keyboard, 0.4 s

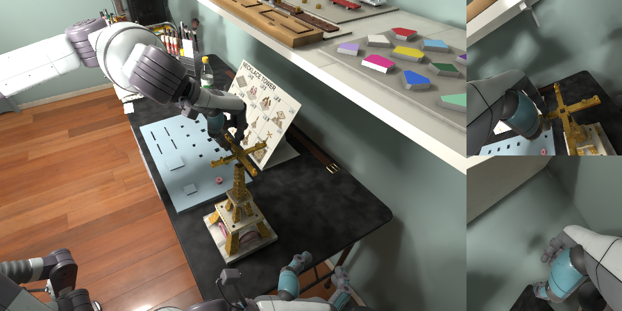R 165 544 235, 51 30 81, 85 0 -53, 45, tips 21 26 153, 30 91 154, 6 91 154. L -14 452 518, 12 99 -1, -79 9 -61, 0, tips 23 -44 152, 26 -70 154, 9 -56 78. Base. Camera 1540, -1 70 72, 100 2 0

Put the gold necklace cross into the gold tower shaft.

R> x1 L> f10 thumb 1 0 0
